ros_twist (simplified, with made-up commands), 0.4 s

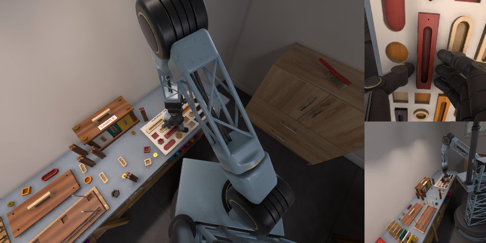R 456 322 823, 0 0 -100, 58 82 0, 38, tips 0 -32 176, 30 30 178, 0 29 178, -30 29 178. Base. Camera 5 213 1723, 48 7 -87, 14 -99 0

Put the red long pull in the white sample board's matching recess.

twist: {linear: {x: 0.065, y: 0.051, z: 0.118}, angular: {x: 0.00, y: 0.00, z: 0.00}}
gripper: {position: 0.052}
thumb: {thumb_x: 0.000, thumb_y: -0.016, thumb_z: 0.000}
index: {index_x: 0.000, index_y: 0.015, index_z: 0.000}
middle: {middle_x: 0.000, middle_y: 0.017, middle_z: 0.000}
ring: {ring_x: 0.000, ring_y: 0.011, ring_z: 0.000}
cmd_vel: {linear: {x: 0.000, y: 0.000}, angular: {z: 0.000}}
